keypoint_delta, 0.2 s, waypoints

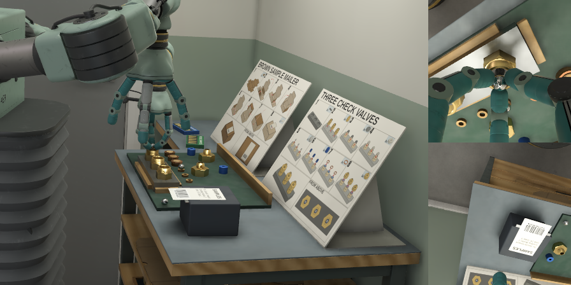R -104 316 1316, 0 100 0, 0 0 100, 142, tips 0 -82 147, 71 41 147, -71 41 147. L -129 495 1858, 0 100 0, -25 0 97, 11, tips 0 14 147, 12 -7 146, -11 -7 146. Base. Camera 572, 2 25 97, 100 -7 0

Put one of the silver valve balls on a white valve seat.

R500500499500501501500501501 L500500501499500503501500494t500503500i502499500m498499500 B500500500
